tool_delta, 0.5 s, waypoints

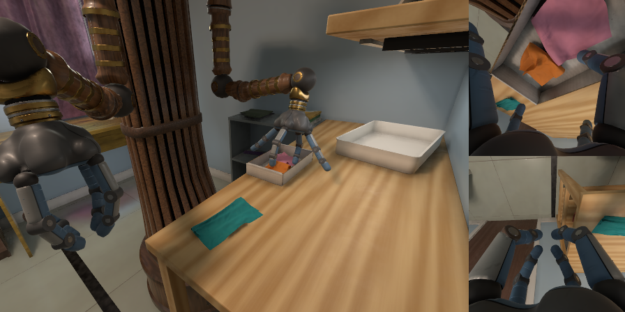R -254 245 279, 20 96 -17, 98 -19 9, 32, tips 0 -26 179, 26 0 179, 0 26 179, -26 0 179. L 170 328 700, -22 94 -25, 61 33 72, 158, tips 0 88 179, 144 0 160, 0 -90 179, -144 0 160. Base. Camera 1178, -1 40 92, 100 4 0

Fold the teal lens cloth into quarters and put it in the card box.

R500500500500500500501t500500500i500500500m500500500r500500500 L500507502501500500503t500503499i503500497m500500500r496500496 B499500500
